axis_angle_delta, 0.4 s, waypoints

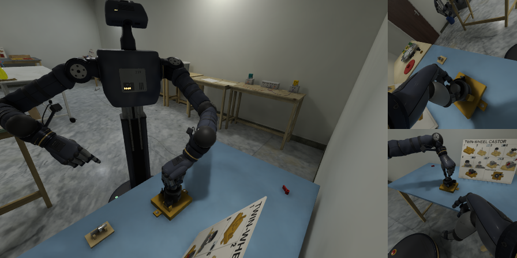R 395 -213 146, -31 53 -79, 87 50 0, 45, tips 15 5 124, 15 88 125, 6 43 74, -10 40 66, -21 39 59. L 591 46 85, 0 0 -100, 10 100 0, 11, tips 16 -28 124, 15 -63 125, 7 -45 63, -10 -41 57, -21 -41 52. Base. Camera 1045 -106 549, -81 40 -44, 42 91 5

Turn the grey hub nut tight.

right position: 0.0 0.0 0.0; thumb: 0.0 0.0 0.0; index: 0.0 0.0 0.0; middle: 0.0 0.1 -0.1; ring: 0.0 0.0 0.0; little: 0.1 0.0 0.0
left position: -0.3 0.0 0.1; rotation: -0.01 0.00 -1.00 31.8; gripper: 0.0; thumb: -0.1 -1.2 -0.4; index: 0.2 1.3 -0.4; middle: 0.0 0.0 0.0; ring: -0.1 -0.1 -0.1; little: 0.0 -0.1 -0.1
base: 0.0 0.0 0.0
